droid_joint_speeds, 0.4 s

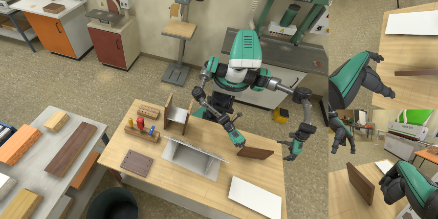R joints 87 8 -57 62 82 -51 10, 658 137 190, -9 55 -83, 78 56 29, 0, tips 21 44 80, 17 47 124, 6 44 74, -10 40 66, -22 39 60. L joints 131 56 -113 70 -83 80 -130, 617 388 192, -20 -31 -93, -78 -52 35, 96, tips 15 9 124, 24 -102 125, 6 -105 125, -10 -40 66, -22 -39 60. Torso joints 174. Base. Camera 1310 -228 1209, -58 -18 -80, -33 94 3

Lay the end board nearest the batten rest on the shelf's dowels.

[0.00, -0.01, 0.00, -0.01, 0.00, 0.00, -0.01, 1.00, 0.000, 0.000, 0.000, 0.000, 0.000, 0.000, 0.000, 0.000, 0.000, 0.000, 0.000, 0.000, 0.000, 0.000, 0.000, 0.05, -0.01, 0.04, 0.44, -0.27, -0.21, 0.01, 0.36, 0.000, -0.032, -0.001, 0.000, 0.034, -0.002, 0.000, 0.040, 0.000, 0.000, 0.000, 0.000, 0.000, 0.000, 0.000, 0.000, 0.000, 0.000, 0.000]
